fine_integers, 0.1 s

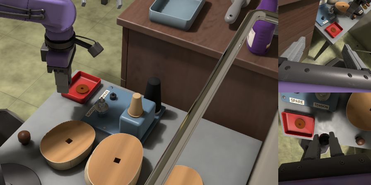R 471 47 96, 0 0 -100, 54 -84 0, 25. L 350 321 159, 58 -59 -56, -64 -76 14, 94. Camera 1088 -497 838, -42 59 -68, 78 62 6
47109,4658,9643,-30106,-8919,-70,2492,35016,32114,15858,23270,-7519,11435,9400

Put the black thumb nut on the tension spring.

52146,6942,10949,-30512,-7574,-1,0,35068,32143,15843,23271,-7516,11430,9400
